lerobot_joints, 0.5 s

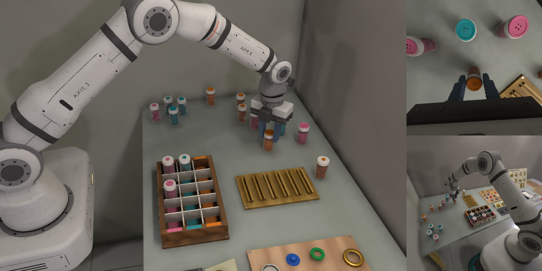R joints -14 51 78 0 51 -27, 691 152 47, 1 0 -100, 65 -76 1, 34. Torso joints 464. Base. Camera 347 -622 704, 14 78 -61, 97 -22 -5
{"j1.pos": -13.6, "j2.pos": 50.7, "j3.pos": 77.6, "j4.pos": -0.1, "j5.pos": 51.3, "j6.pos": -26.8, "grip.pos": 31, "t1.pos": 464.3, "forward.pos": 0.0, "left.pos": 0.0, "turn_left.pos": 0.0}

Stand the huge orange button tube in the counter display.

{"j1.pos": -13.4, "j2.pos": 48.4, "j3.pos": 78.3, "j4.pos": -0.2, "j5.pos": 52.8, "j6.pos": -26.9, "grip.pos": 23, "t1.pos": 464.3, "forward.pos": 0.0, "left.pos": 0.0, "turn_left.pos": 0.0}
